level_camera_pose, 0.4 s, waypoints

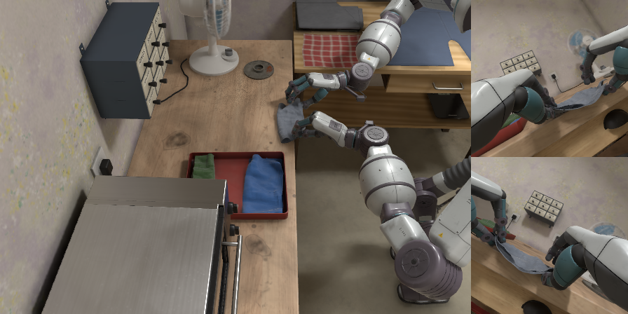R 177 1006 1183, -74 65 -17, -65 -75 -3, 32, tips 22 30 153, 30 82 155, 6 82 154. L 175 1003 1025, -68 65 34, 63 76 -19, 0, tips 22 -47 154, 33 -62 155, 6 -61 154. Base. Camera 1855, -3 74 67, 100 4 0
R544751546426565483435425497032t500500500i500500500m500500500 L544751506432565534563576481000t500500500i500500500m500500500 B500500500

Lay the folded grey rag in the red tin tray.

R545752546426565483434425497018t500506500i500491500m500492500 Lt503476490i496517492m500506497
